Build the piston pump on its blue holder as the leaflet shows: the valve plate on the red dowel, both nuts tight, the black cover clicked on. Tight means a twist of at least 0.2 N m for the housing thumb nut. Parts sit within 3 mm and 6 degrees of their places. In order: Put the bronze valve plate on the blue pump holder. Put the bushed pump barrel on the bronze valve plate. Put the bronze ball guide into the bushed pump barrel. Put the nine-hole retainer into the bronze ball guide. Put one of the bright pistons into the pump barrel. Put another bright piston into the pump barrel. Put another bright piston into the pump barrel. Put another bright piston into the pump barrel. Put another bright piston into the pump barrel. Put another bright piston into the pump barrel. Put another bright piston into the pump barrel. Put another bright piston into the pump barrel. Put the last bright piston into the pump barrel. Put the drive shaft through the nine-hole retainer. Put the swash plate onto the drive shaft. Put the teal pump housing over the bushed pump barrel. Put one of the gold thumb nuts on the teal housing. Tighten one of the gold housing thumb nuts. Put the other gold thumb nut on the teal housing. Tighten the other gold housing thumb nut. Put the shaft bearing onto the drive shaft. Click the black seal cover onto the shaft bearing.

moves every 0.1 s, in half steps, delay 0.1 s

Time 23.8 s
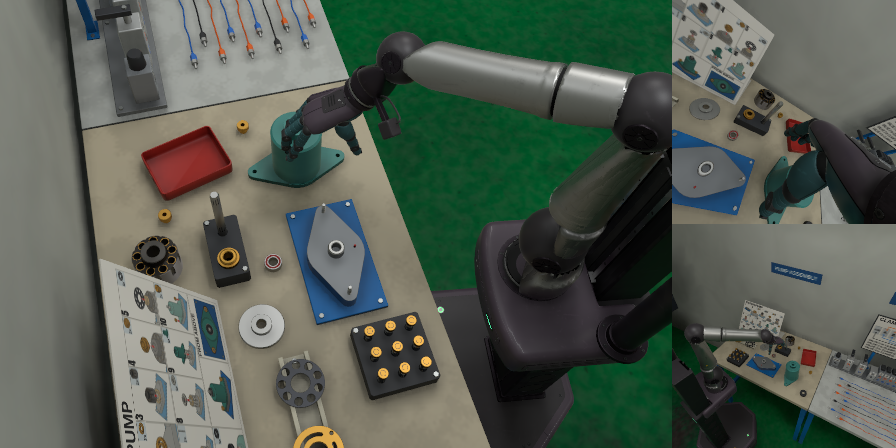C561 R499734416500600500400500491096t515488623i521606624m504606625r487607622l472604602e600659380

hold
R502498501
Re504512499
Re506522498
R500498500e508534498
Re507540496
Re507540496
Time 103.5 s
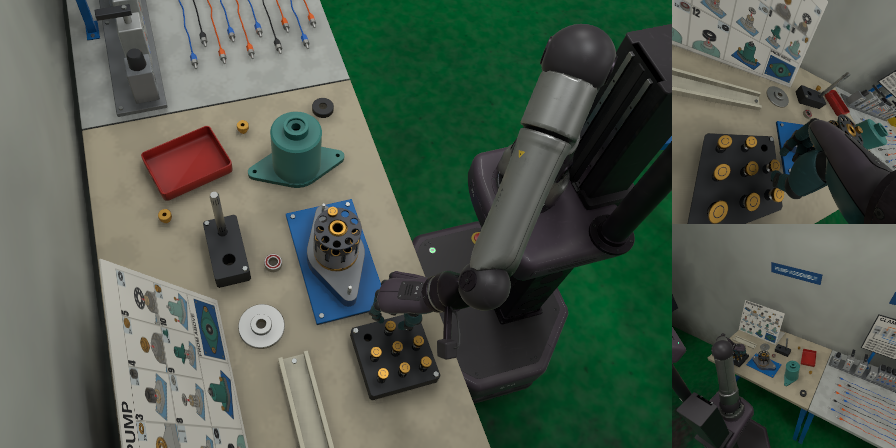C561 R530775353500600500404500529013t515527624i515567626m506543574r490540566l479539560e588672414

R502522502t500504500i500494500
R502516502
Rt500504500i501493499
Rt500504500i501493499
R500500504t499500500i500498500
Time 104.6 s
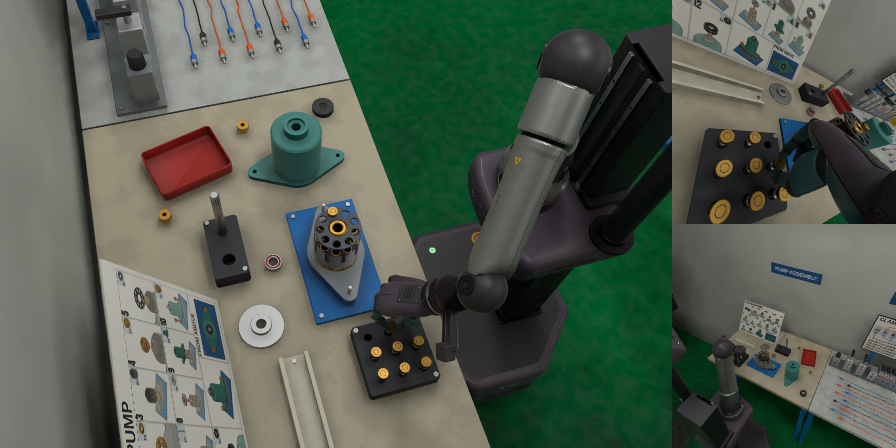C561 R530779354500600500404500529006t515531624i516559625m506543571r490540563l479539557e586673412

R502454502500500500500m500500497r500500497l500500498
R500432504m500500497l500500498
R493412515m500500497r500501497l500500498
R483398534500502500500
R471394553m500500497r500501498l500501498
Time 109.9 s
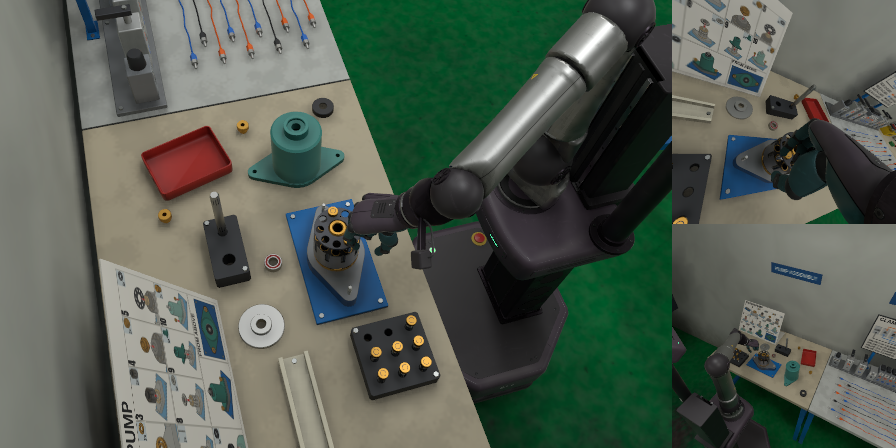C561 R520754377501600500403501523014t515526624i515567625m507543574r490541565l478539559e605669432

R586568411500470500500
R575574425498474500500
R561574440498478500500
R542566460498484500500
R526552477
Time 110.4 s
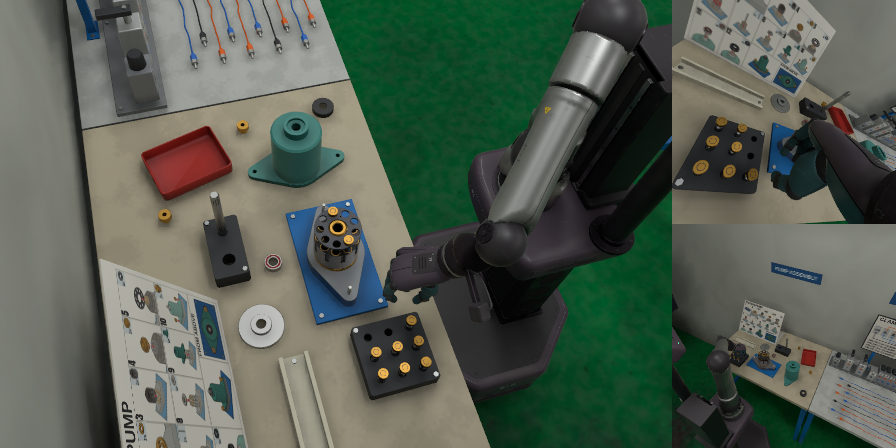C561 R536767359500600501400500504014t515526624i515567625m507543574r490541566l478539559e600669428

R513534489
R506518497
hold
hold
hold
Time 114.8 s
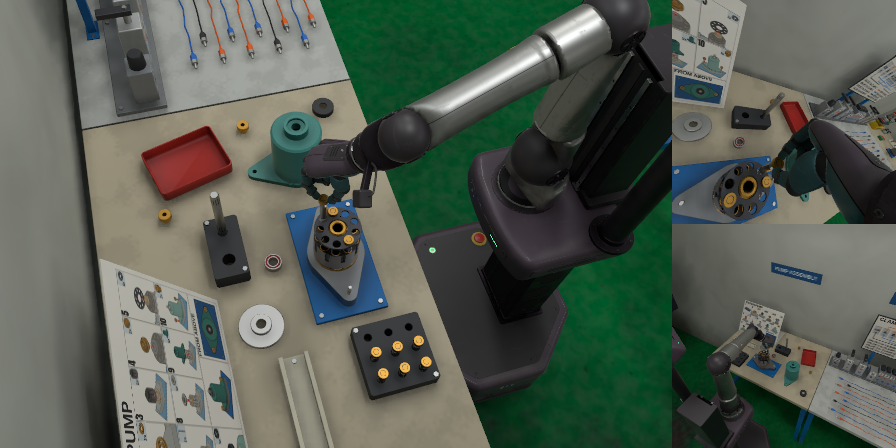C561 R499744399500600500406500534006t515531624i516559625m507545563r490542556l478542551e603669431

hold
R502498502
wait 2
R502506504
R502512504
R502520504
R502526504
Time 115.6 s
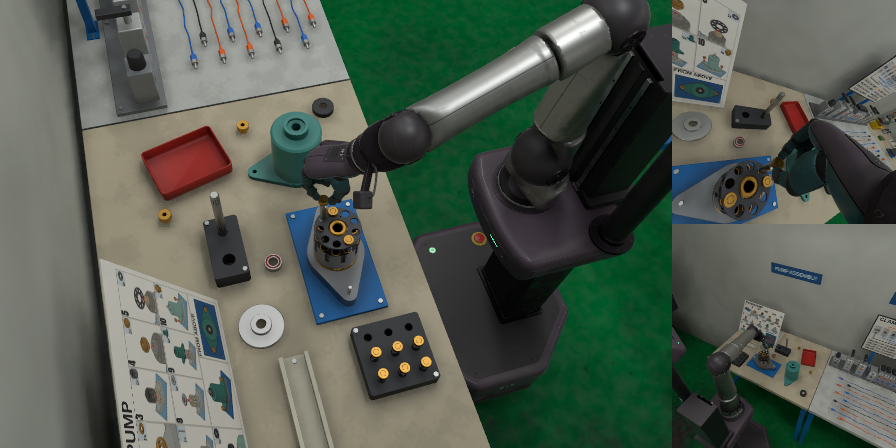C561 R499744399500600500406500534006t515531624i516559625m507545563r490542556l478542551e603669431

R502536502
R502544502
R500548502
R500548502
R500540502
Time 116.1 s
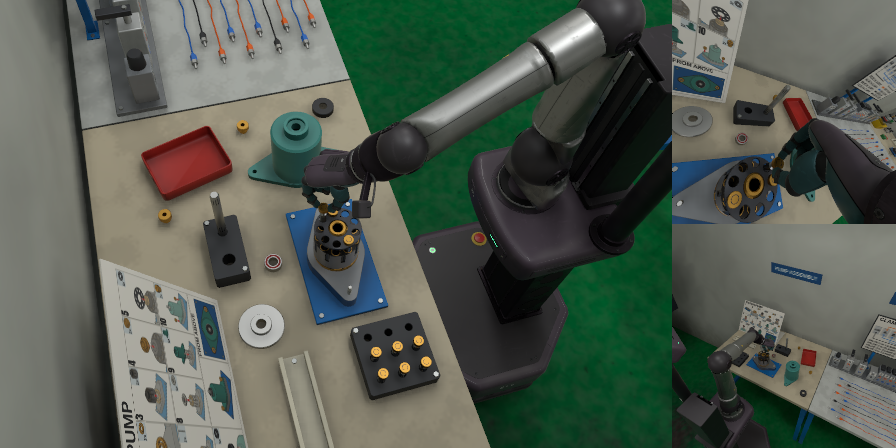C561 R499752399500600500406500534006t515531624i516559625m507545563r490542556l478542551e600669430

R502532502
R502518502
hold
hold
hold
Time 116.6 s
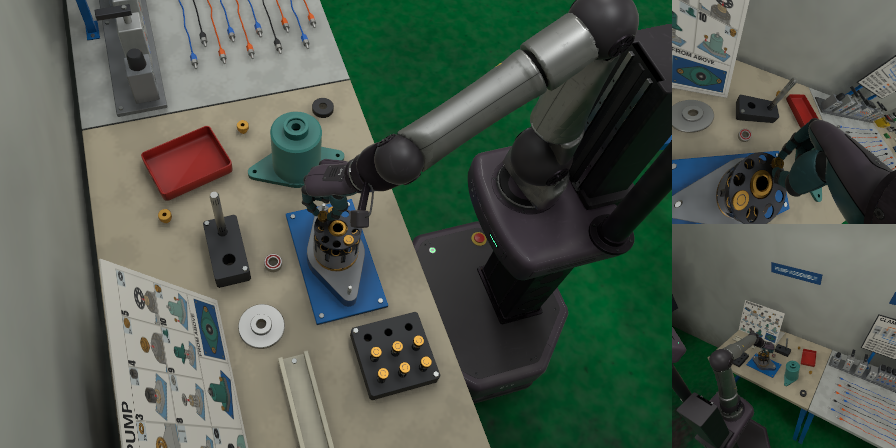C561 R499758399500600500406500534006t515531624i516559625m507545563r490542556l478542551e598669429

R502500502t502508498i500493498
R502502502t501503499i500497499
Rt500499500i500501500
Rt499497500i500503500
Rt499496500i500504500
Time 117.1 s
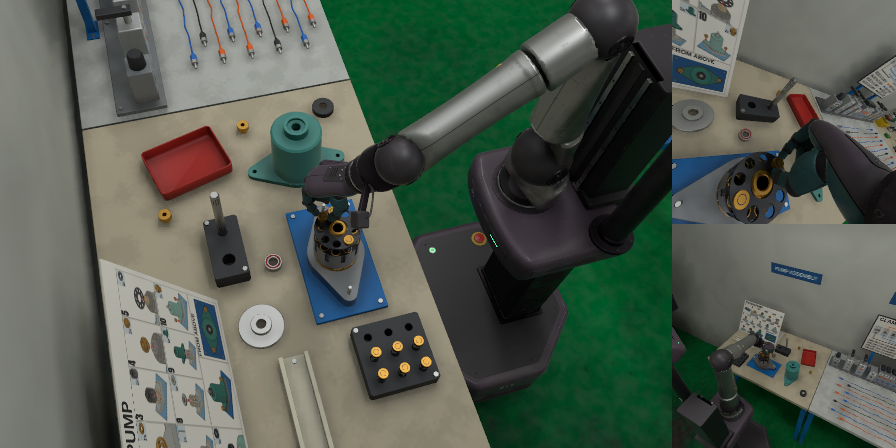C561 R499759399500600500406500534008t516530624i516561626m507545563r490542556l478542551e598669429

Rt500496500i500504500
Rt500496500
Rt500496500
hold
hold
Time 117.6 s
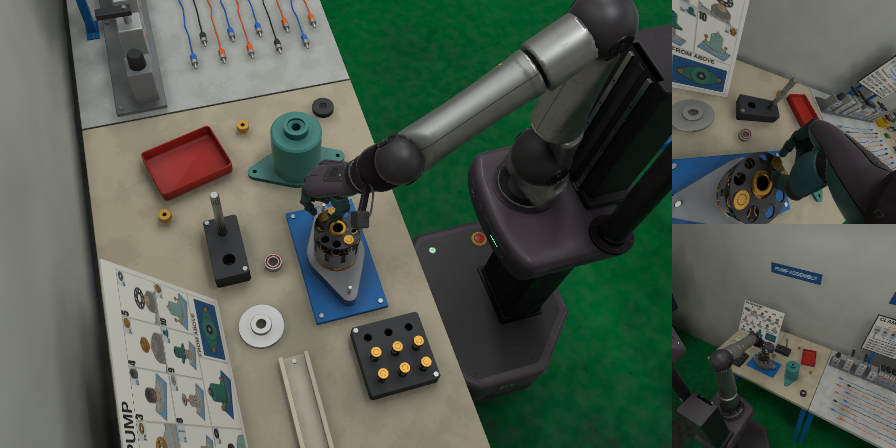C561 R499759399500600500406500534015t515525624i516565626m507545563r490542556l478542551e598669429

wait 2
R502486502
R502472498t500499501
R510460481t500501501i500502500m500499503r500499502l500499501
R520460458500498500500t500502500m500500506r500497503l501497503
R533472427t500502500i499502500m500500506r500499506l500498504
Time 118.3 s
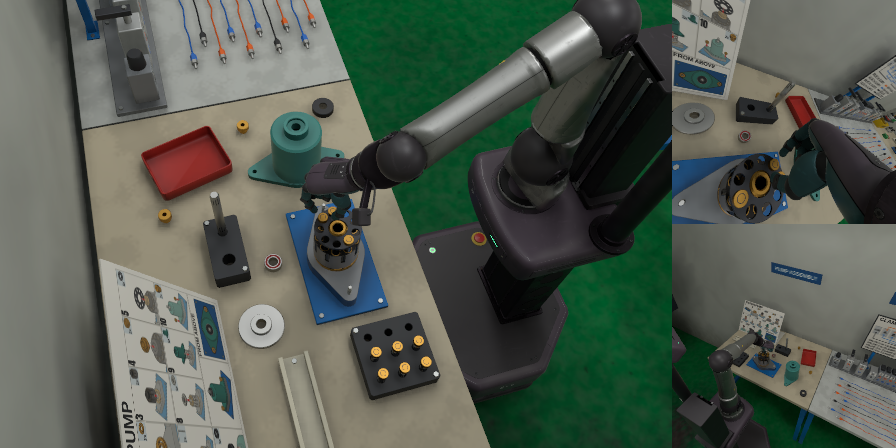C561 R500755398500600500406500534015t515525624i516566626m507544565r490542557l478541551e599669429

R543488401500496500500m499500506r500499504l500500505
R549506387m499499505r500500503l500499505
R551518383500496500500r500500502l501499504
R553528382500496500500m500500502r500500502
R553534382500494500500m500500502r500500502l501500502
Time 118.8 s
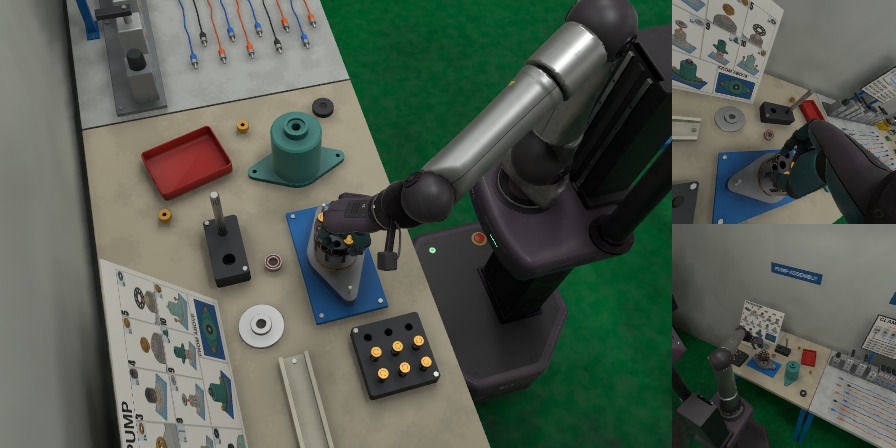C561 R508754377500600500405500532014t515527624i515568626m506543573r490540563l479539558e597669427

R551540385500494498500r500500502l500500501
R549546387500494498500r500500502
R548554391
R546558397500496500500
R540560414498496500500
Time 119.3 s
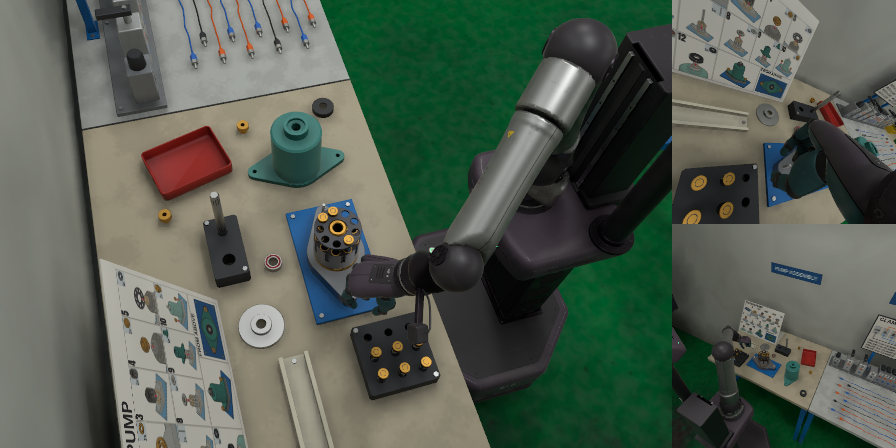C561 R518763353500600501404500528014t515527624i515568626m506543574r491540566l479539560e589672416

R530558435
R520548460
R512536479
hold
hold
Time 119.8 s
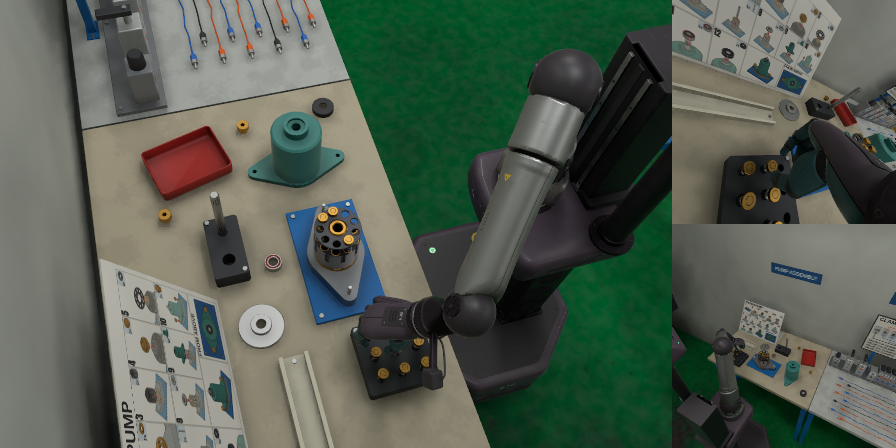C561 R523774341500600500404500527014t515527624i515568626m506543574r490540566l479539560e583676406

hold
R500500502
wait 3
R502506504
R502514504
R500520504
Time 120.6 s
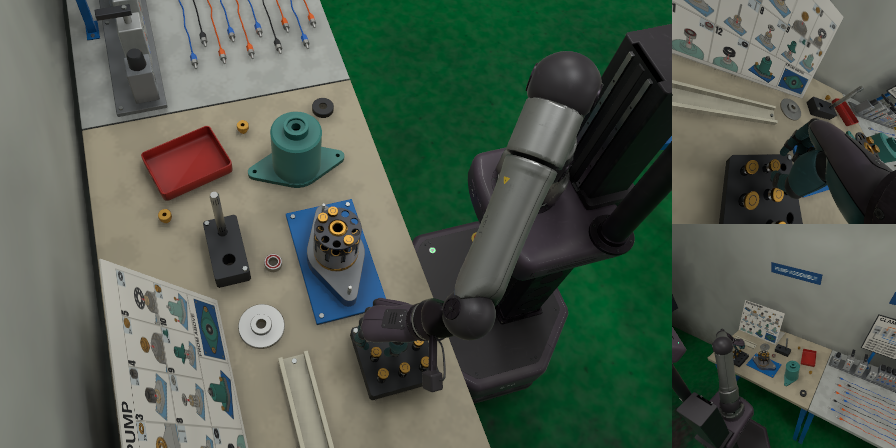C561 R523775341500600500404500527014t515527624i515568626m506543574r490540566l479539560e582676405

R500520504t500505500i500494500
R500514502500500502500
R502508502t500505500i501494500
Rt500504500i501494500
Rt499500500i500497500
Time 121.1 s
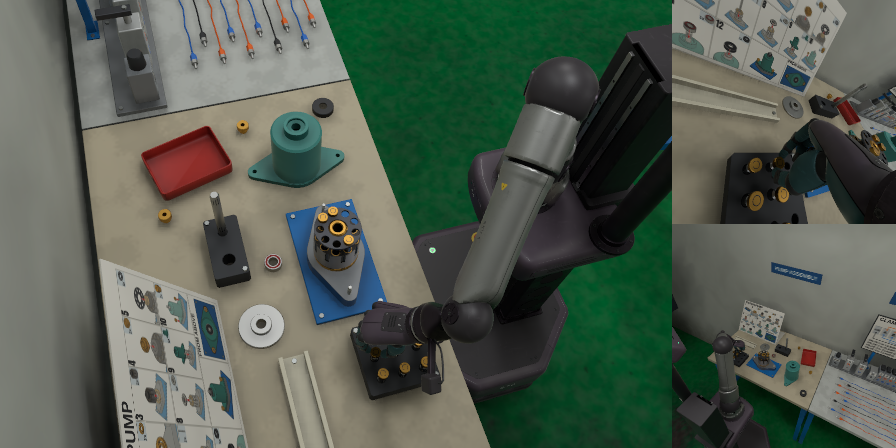C561 R523778341500600500404499527007t515531625i516562626m506543574r490540566l479539560e581677403

Rt500504498i500495498m500500499
Rt501509497i501491497m500500497r500500498l501500498
Rt502513496i502489496r500500497
Rm500500497l501500497
R500490502t501512497m500500497r500500497
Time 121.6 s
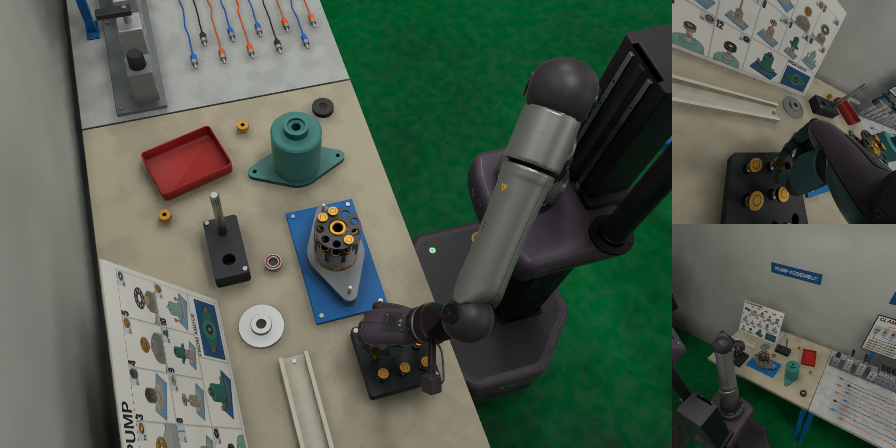C561 R523779341499600500404499527005t515532624i516560625m506543572r491540563l479539558e581677403

R500476502m500500497r500500497l501500497
R500454504m500500497
R500430504m500500497r499500497l500500498
R500410516500498500500m500500497l500500498
R495394535500494500500
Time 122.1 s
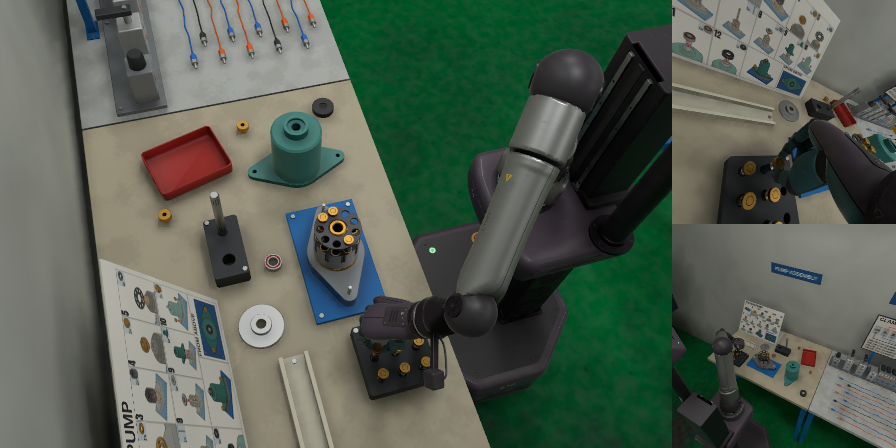C561 R523771341499600500404499527005t515532624i516560625m506544567r490540559l479539554e583676406

R492390559500490500500m500500497r500501498l500501498
R488396582500488500500
R483408600500488500500
R481418612500488500500m500501498r500501499l500501499
R479428619500488500500
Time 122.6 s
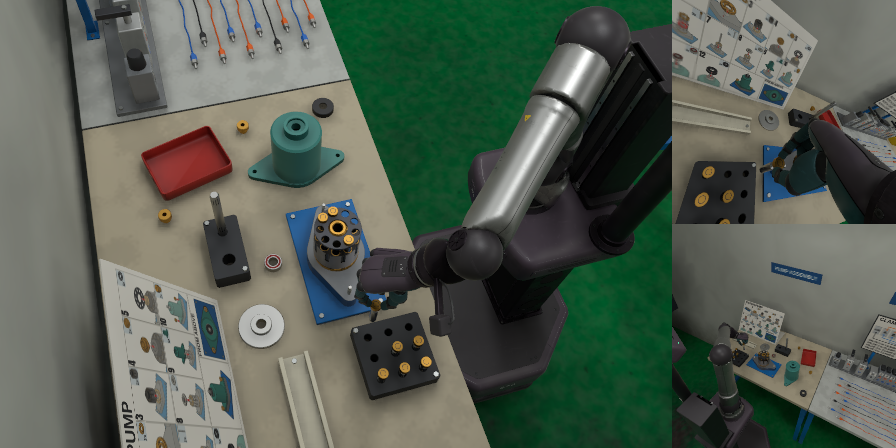C561 R521751355499600500402499520005t515532624i516560625m506544564r490540557l479540552e594670421

R478438625502488500500
R478450627502488500500r500502499l500501499
R478462629500488500500
R479480621500490500500
R482500602500492500500
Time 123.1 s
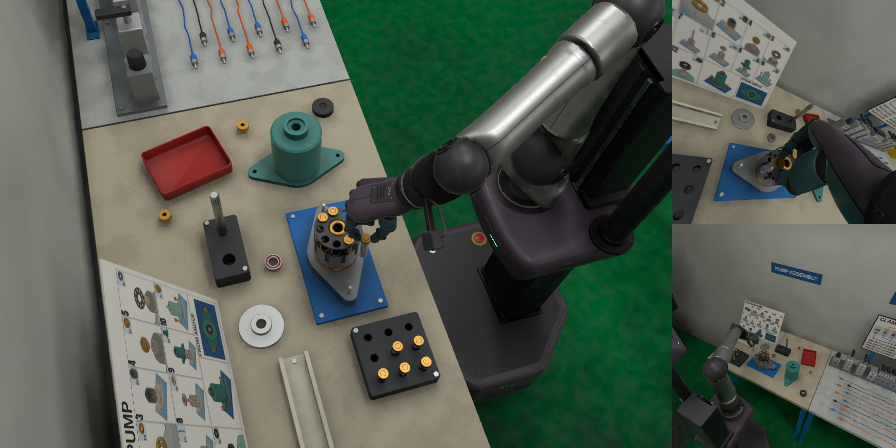C561 R516740380500600500401500511005t515532624i516560625m506545563r490543556l478542551e609669435

R487516574
R492526543
R498524520
hold
hold
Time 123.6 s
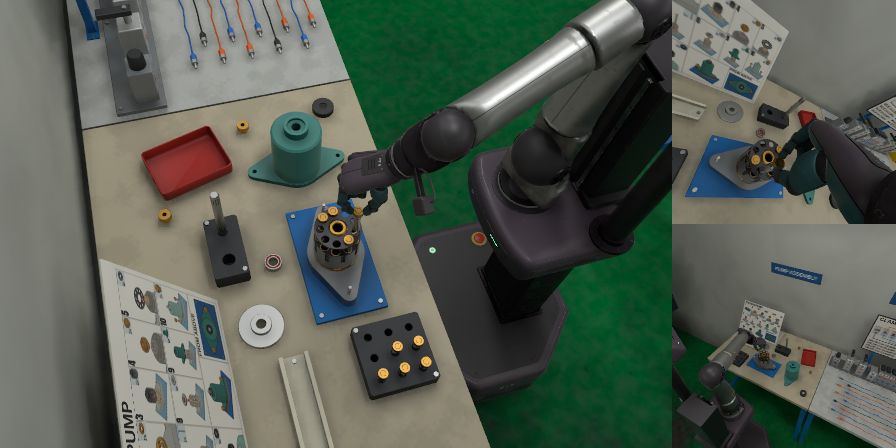C561 R514743392500600500400500508005t515532624i516560625m506545563r490543556l478542551e615670438

hold
hold
hold
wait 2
R500506500
R498512500
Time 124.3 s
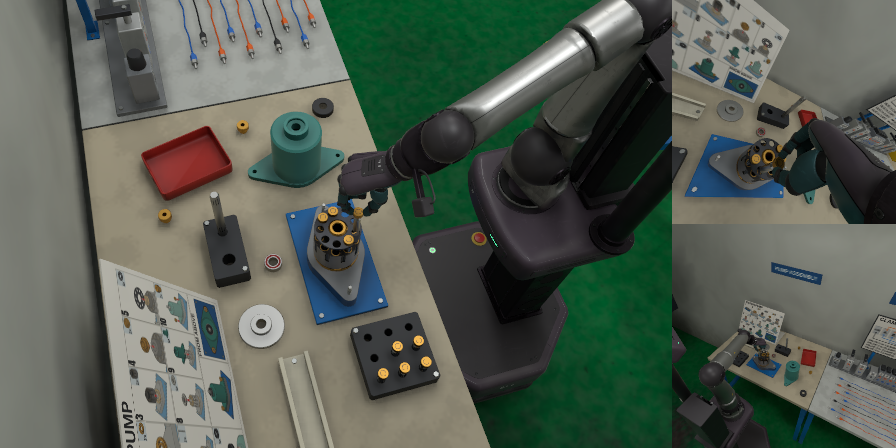C561 R514743392500600500400500508005t515532624i516560625m506545563r490543556l478542551e615669438

R498520500
R500526500t502511497
R500536502
R500544502
R500548502
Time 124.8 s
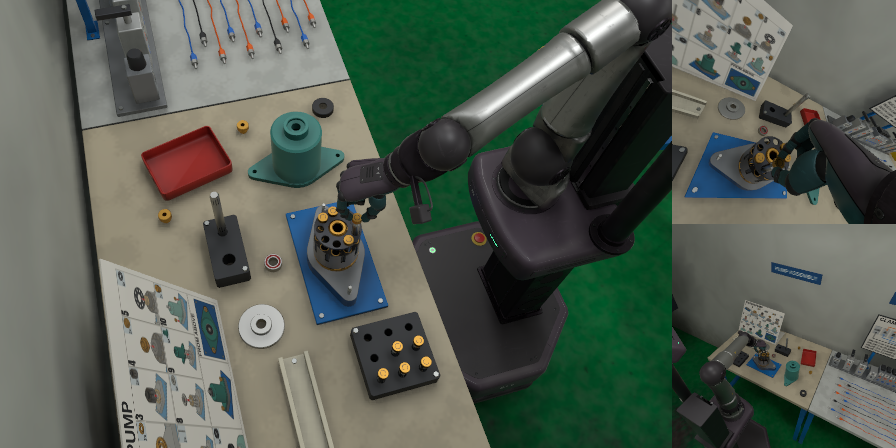C561 R514749392500600501400500508005t516532624i516560625m506545563r490543556l478542551e613669437

R500550502
R502542502
R502534502
hold
hold
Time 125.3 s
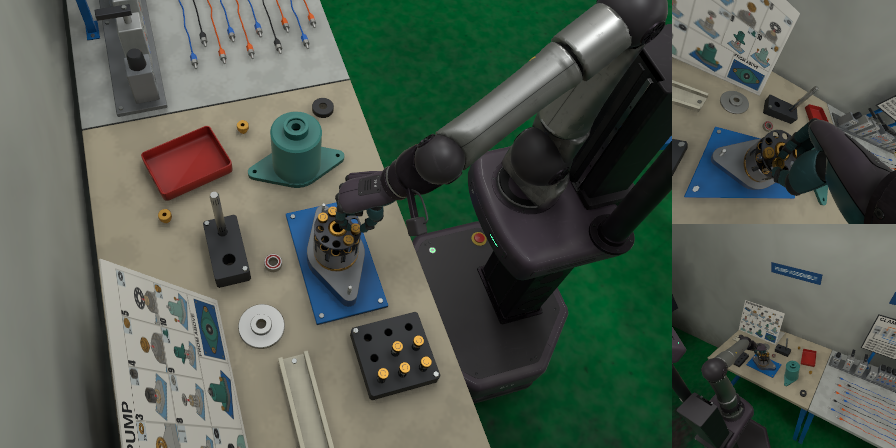C561 R514758392500600501400500508006t516532624i516560625m506545563r490543556l478542551e610669435

R500502502
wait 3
R500500502t501509498i501492498
Rt500503499i500497499
Rt500499500i500501500
R500500502t500497500i500503500
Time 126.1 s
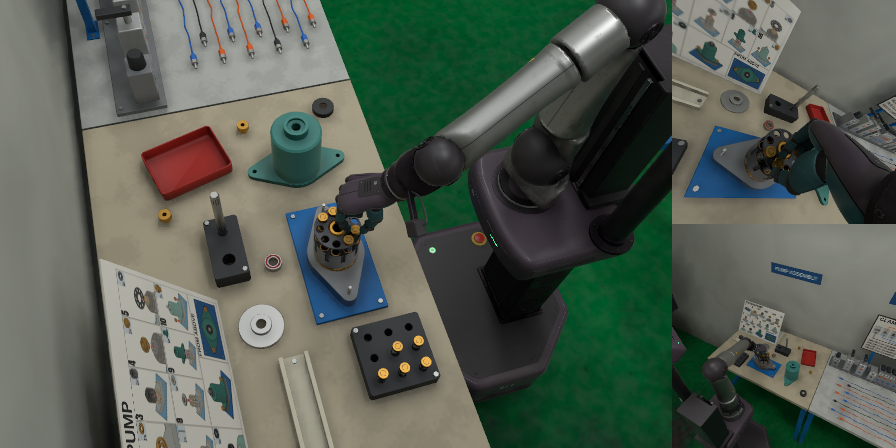C561 R514759392500600501400500508006t516532624i516561626m506545562r490543556l478542551e610669435

Rt500495500i500505500
hold
Rt500498500i500503500m500499504r500500503l500499503
Ri500503500
R500492502i499503500r500499502l501499502
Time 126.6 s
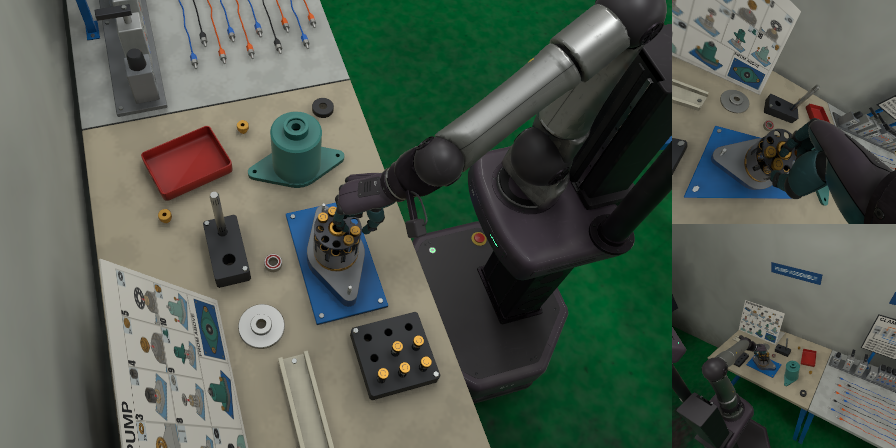C561 R514759392500600500400500508013t516527624i516565625m506544563r490543556l478541551e609669435

R500478502r500499501
R505464489m500500502r500499502l500500501
R513458471i500499500m500500505r500499505l500500503
R527466441500504500500t499500500i500499500m500500505
R538486412500506500500m500500505r500499504l500500503
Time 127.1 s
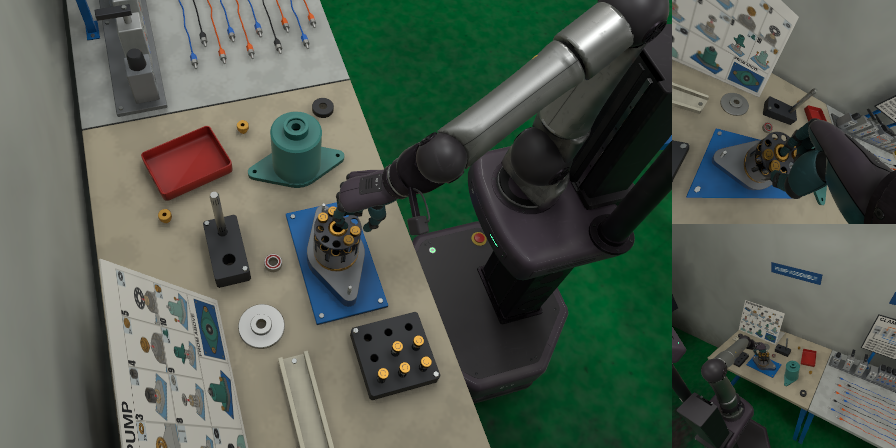C561 R514754390500600500400499508014t516527624i515568625m507543568r491541561l478541554e611669436

R544506391500508500500m500500502
R547524383500510500500m500500502r499500502l500500502
R547536381498510500500l501499502
R549546383498512500500r500500501l500499501
R547554387498510500500m500500501l500499501
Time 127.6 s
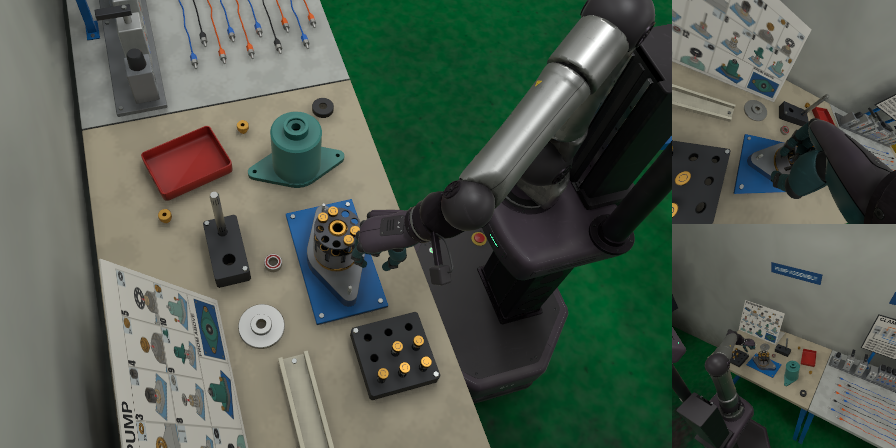C561 R522755369499600501401499514014t515527624i515567625m507543573r490540565l478540558e603669430

R546562393500510500500l500499501
R539566408500508500500
R531566425500508500500
R523558448
R515546470
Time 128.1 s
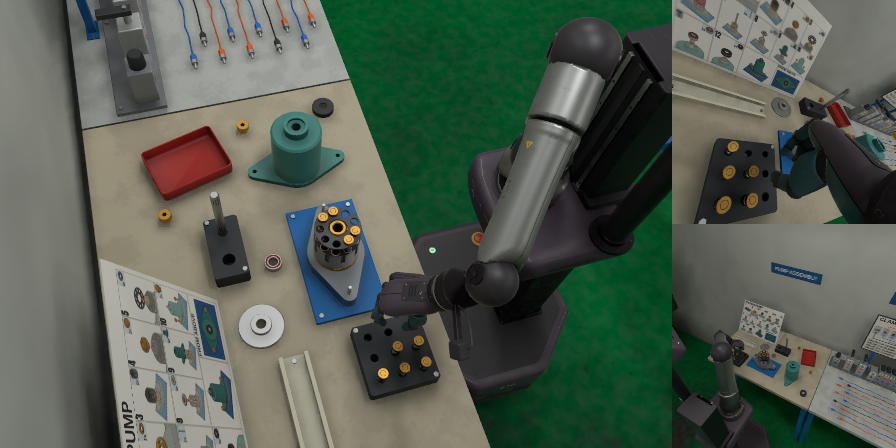C561 R531768348499600501402499521014t515527624i515567625m507543574r490540566l478539560e589672415

R509530487
hold
R502506502
hold
hold
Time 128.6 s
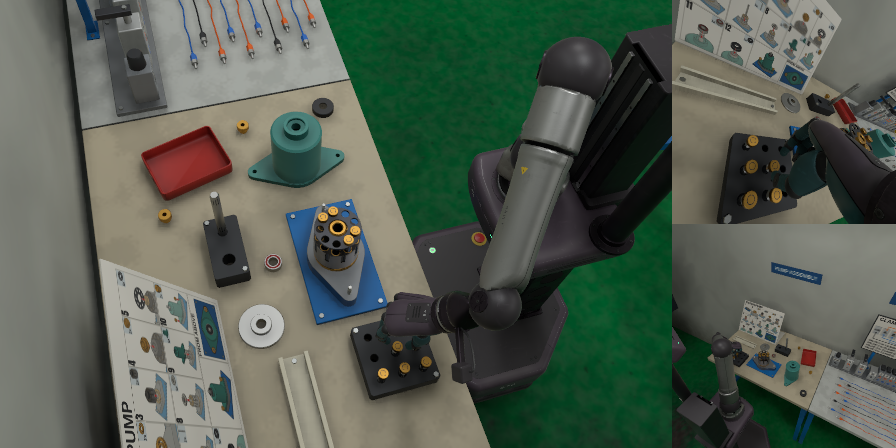C561 R533774344499600500402499522014t515527624i515567625m507543574r490540566l478539560e586674410

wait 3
R500506504498502498500
R502516504
R503522506
R502520504t500505500i500495500
R502514504
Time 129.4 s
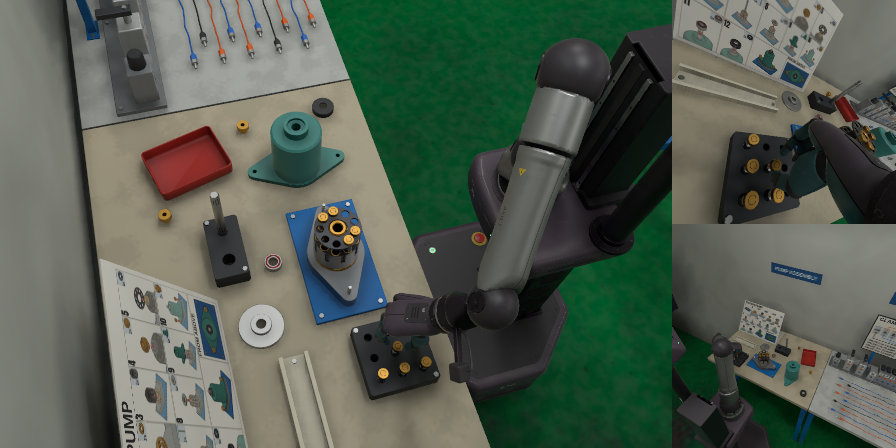C561 R533777344500600500403500523014t515527624i515567625m507543574r490540566l478539560e585674409

R500508502t500505500i500495500
Rt500504500i501494500
Rt500502500i501494500
Rt500503499i500496499
Rt501508497i501494497m500500498r500500498l501501498
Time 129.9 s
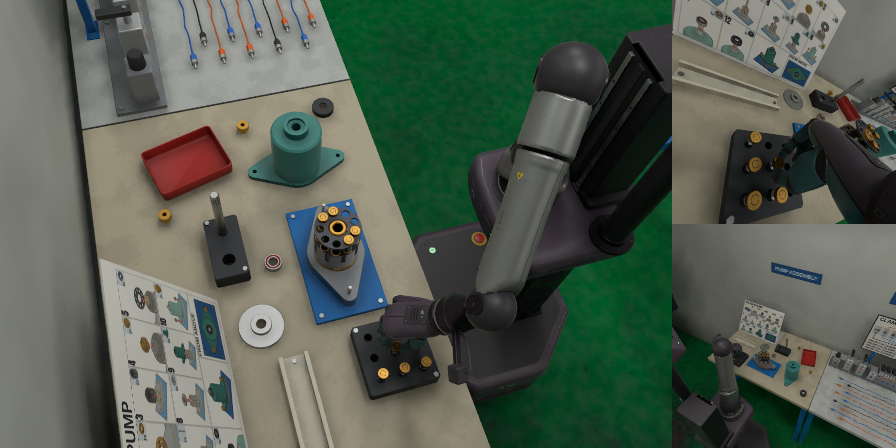C561 R533778344500600499403500523006t515531625i516561626m507543574r490540566l478539560e585674408

Rt502513496i502490496m500500497r500500497
Rm500500497l501501497
R502490502t501511497m500500497r500500497
R502476502m500500497r500500497l500500498
R502454502m500500497r500500497l500500498
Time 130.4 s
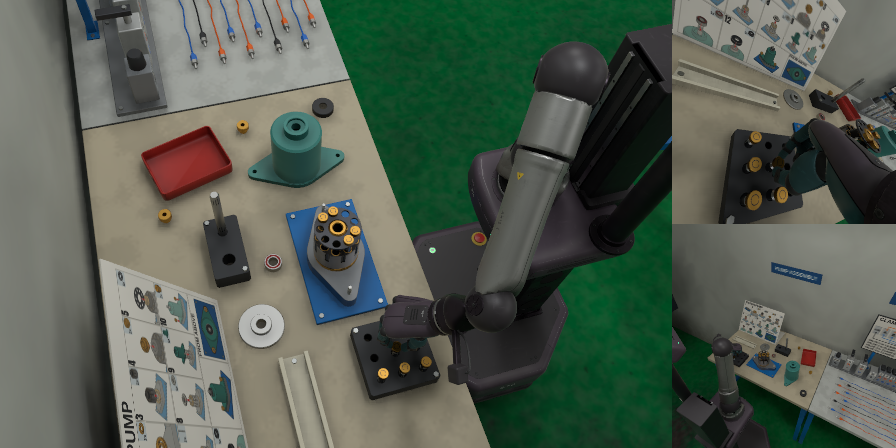C561 R533778344500600500403500523005t515533624i516561625m507543571r490540563l479540557e585674408

R500432504
R495414513500496500500m500500497r500500497l500501498
R484404526500492500500
R470402545500486500500m500500497r500501497l500501498
R454404567500482500500
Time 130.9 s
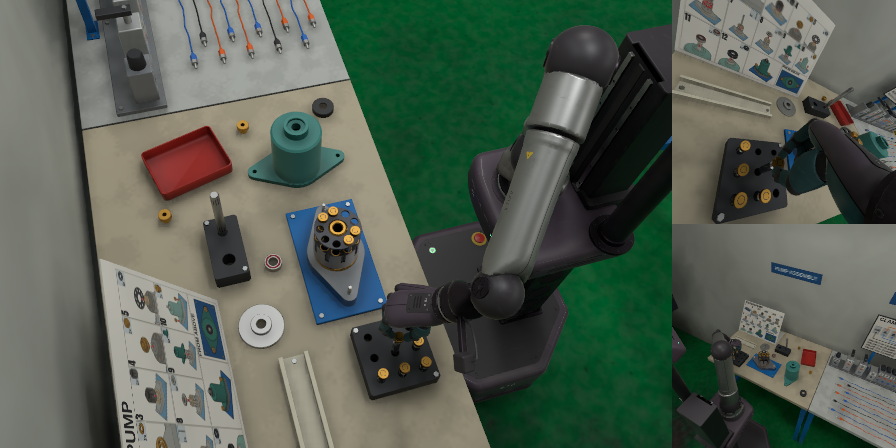C561 R532765345500600500402500521005t515533624i516561625m507544566r490540559l479541553e589672415

R444412582500478500500m500501498l500501498
R437422592500476500500m500501498r499501499
R431430599500474500500
R428438603500474502500
R426446608500474502500r500502499
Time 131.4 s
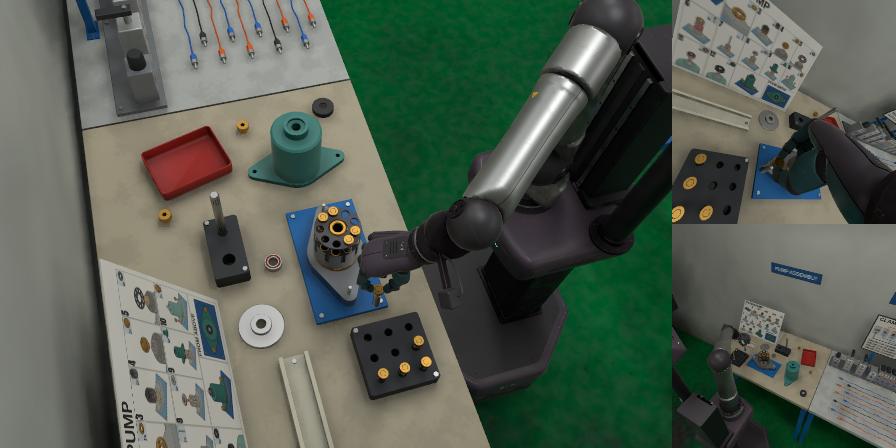C561 R521748361501600500400501506005t515533624i516561625m507545563r490542556l478542551e600669429

R424454610500474502500
R424464608500474502500
R426474606500476502500
R435490595500482502500
R447506577500488502500
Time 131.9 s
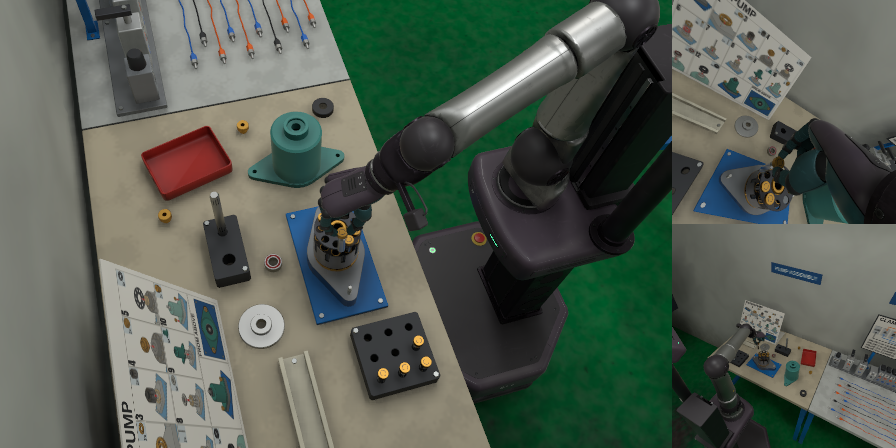C561 R505739382501600500401501488005t515533624i516561625m507545563r490543556l478542551e607669433

R463520556500492500500
R479526532
R492522517
hold
hold
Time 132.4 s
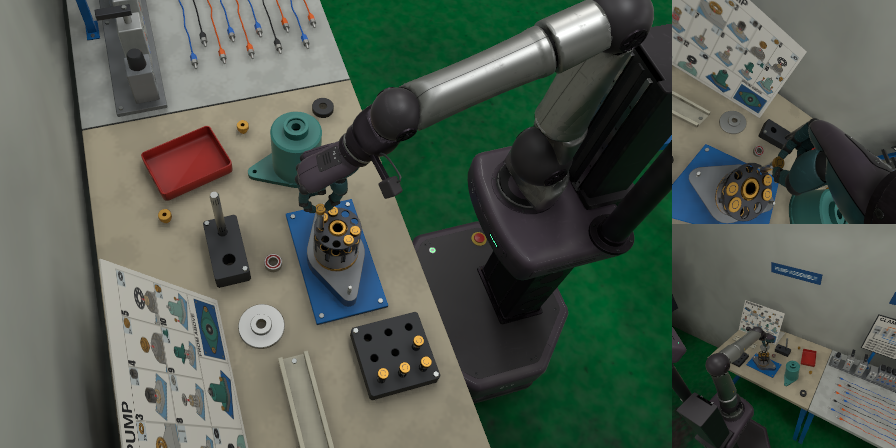C561 R497743393501600500402501482005t515533624i516561625m507545563r490543556l478542551e604669432

R502502502
hold
hold
hold
hold
R502504502498500502500t502511497
